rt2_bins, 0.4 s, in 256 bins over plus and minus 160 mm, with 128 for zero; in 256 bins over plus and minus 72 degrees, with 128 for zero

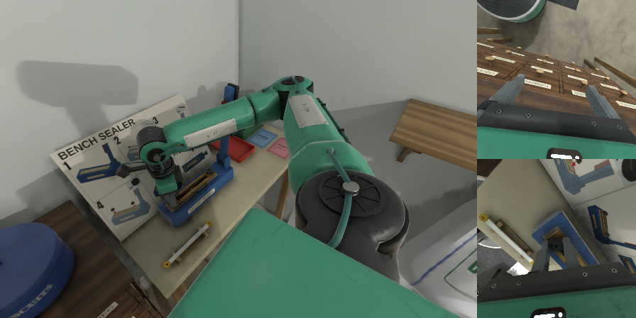R 497 -294 89, 0 -1 -100, 85 -52 0, 23. L 396 421 148, 0 0 -100, 0 100 0, 110. Base. Head -56 43. Camera 110 -69 629, 40 -61 -68, -83 -56 1

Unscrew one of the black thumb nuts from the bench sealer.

0 128 128 128 129 128 206 215 128 128 128 128 128 128 0 128 128 128 128 128
